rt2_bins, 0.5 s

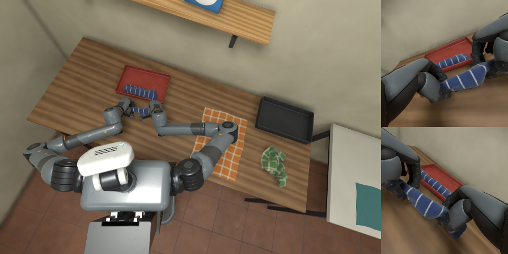R 494 -14 66, 6 21 -98, 100 6 8, 13, tips 17 29 124, 25 59 126, 6 57 124, -13 40 66. L 494 100 70, 8 -22 -97, -100 -3 -7, 14, tips 16 -29 124, 25 -59 124, 6 -60 125, -13 -40 65. Base. Camera 16 -136 1146, 33 -10 -94, 1 -99 11

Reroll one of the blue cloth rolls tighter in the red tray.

0 161 130 149 128 133 122 255 128 128 128 128 128 128 128 128 128 128 128 128 165 130 148 128 133 122 227 128 128 128 128 128 128 128 128 128 128 128 128 128 128 128
